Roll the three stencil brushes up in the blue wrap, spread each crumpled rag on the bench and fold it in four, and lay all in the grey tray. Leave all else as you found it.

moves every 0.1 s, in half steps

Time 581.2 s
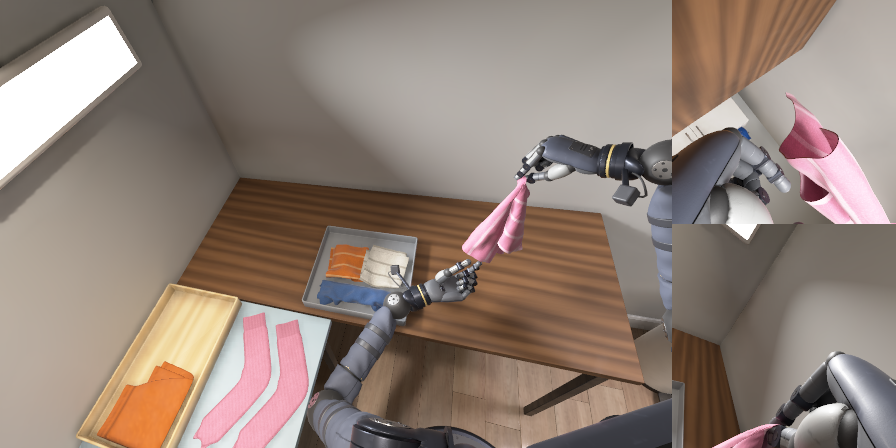C551 R581634380458586528437450560000t515542625i517551626m506545563r490543556l478541551e640663306 L561690362563424516426435481017t515476624i515431625m507457574r490460566l478461559e466714283

L524486501
L524484503500500504500t501495499i501505499m500500499r500500499
L524484503498500504500t500499500i500501500m499500500r500501500
L522482507t500496499i500504499m500500499r500500499
L522482507t500501501i499498501m500500501r500500501e503490526
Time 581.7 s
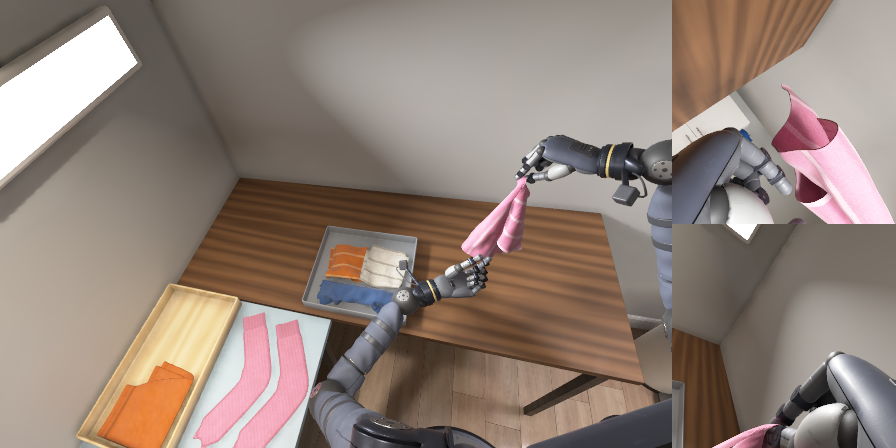C551 R581634380458586528437450560000t515542625i517551626m506545563r490543556l478541551e640663306 L567686363565425517428433482012t515472624i516434625m506457573r490460566l478461559e467712288

L522480509
L520480511i500499500
L520480513
L518478513
L516478513
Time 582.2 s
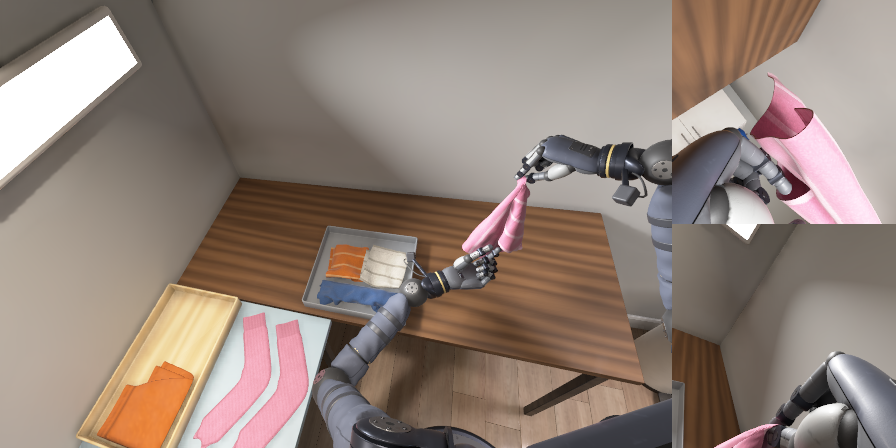C551 R581634380458586528437450560000t515542625i517551626m506545563r490543556l478541551e640663306 L573681366564425517428433482013t515473625i516434625m506457574r490460566l478461559e469710295

L514478513
L512480510
L508486506
hold
hold
